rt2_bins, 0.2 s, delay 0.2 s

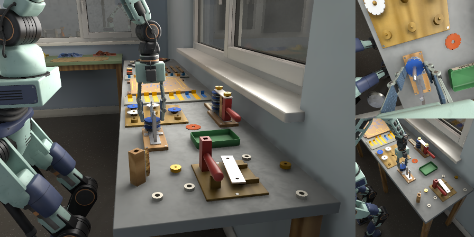R 430 -29 64, 0 0 -100, 100 0 0, 56. Base. Camera 366 -1000 384, 15 93 -33, 99 -16 -1

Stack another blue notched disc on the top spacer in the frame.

0 128 128 128 128 128 128 123 128 128 128
